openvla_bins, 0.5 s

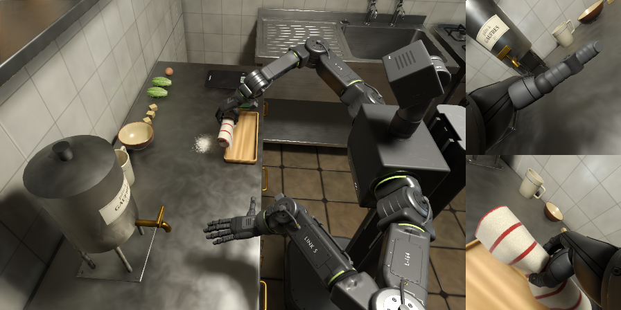R -20 -132 1168, -3 70 71, -100 -3 -2, 41, tips 14 12 105, 17 66 105, 3 65 106, -11 63 103, -23 60 92. L 8 232 840, -23 66 71, 97 20 13, 81, tips 104 -10 31, 23 -121 81, 4 -129 85, -14 -120 85, -33 -101 74. Base. Camera 1759, 1 -69 -72

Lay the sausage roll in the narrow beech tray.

131 134 143 128 129 127 78 128 128 128 128 128 128 128 128 128 128 128 128 128 128 128 128 128 128 128 128 128 255 128 128 128 128 128 128 128 128 128 128 128 128 128 128 128 128 128 128
